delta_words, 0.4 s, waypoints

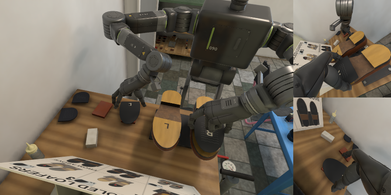R -47 515 482, 0 100 -1, -100 0 -6, 96, tips 15 -12 123, 24 105 125, 6 107 126, -10 40 66, -22 39 59. L 210 418 309, 1 100 0, 98 -1 -22, 86, tips 15 3 125, 23 -99 125, 6 -98 126, -10 -43 56, -22 -42 51. Base. Camera 578, 3 70 71, 100 -4 0

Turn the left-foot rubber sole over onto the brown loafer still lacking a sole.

R down 7 tipaway 0t500500500i499501500m500500500r500500499l500500500 L down 2 near 1 tipnear 1 close 15t500489501i500505501m500506499r500500500l500500500 B500500500
